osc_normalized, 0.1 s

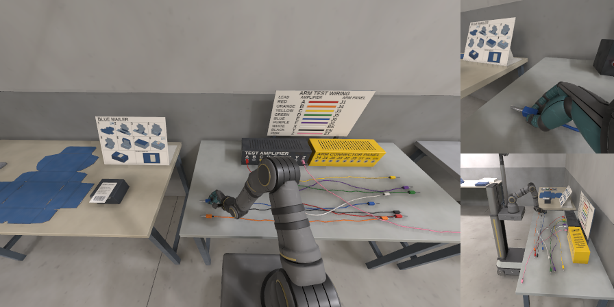R 439 278 12, -1 71 -71, 100 2 1, 2, tips 13 29 104, 13 51 105, 5 36 57. Base. Camera 22 161 760, 71 2 -70, 3 -100 0

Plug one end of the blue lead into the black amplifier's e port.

[0.010, -0.020, 0.033, -0.001, 0.000, -0.007, 1.00, 0.000, 0.000, 0.000, 0.000, 0.000, 0.000, 0.000, 0.000, -0.009, 0.000, 0.000, 0.000]
